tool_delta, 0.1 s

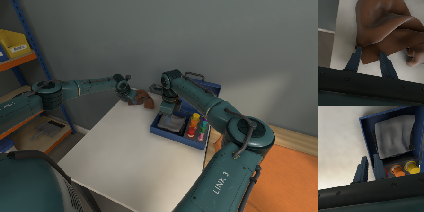R 64 478 487, 3 100 8, 36 -8 93, 14. L -139 588 738, 18 90 41, 92 0 -40, 40. Base. Camera 605, 3 64 77, 100 -5 0

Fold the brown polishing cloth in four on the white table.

R500501500 L497500504500500500491 B500500500
